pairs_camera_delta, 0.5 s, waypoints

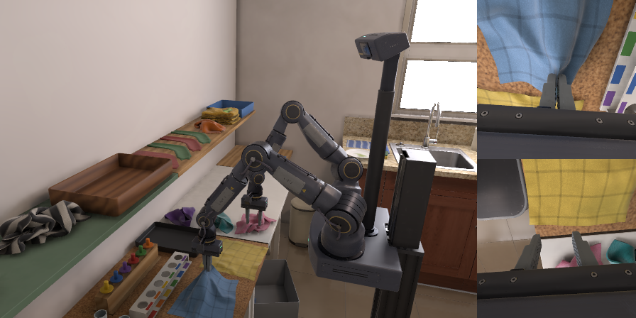R 69 284 1582, -1 94 33, -96 -10 26, 45. L -122 426 1374, -2 94 33, -96 -11 26, 3. Base. Camera 1670, 1 -94 -33

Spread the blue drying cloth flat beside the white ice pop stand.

R: position x=+0 y=+0 z=+0 | L: position x=+0 y=-6 z=-2 rotation rx=+0.0 ry=+0.0 rz=+0.0 grip=+3 | base forward=+0 left=+0 turn_left=+0.0
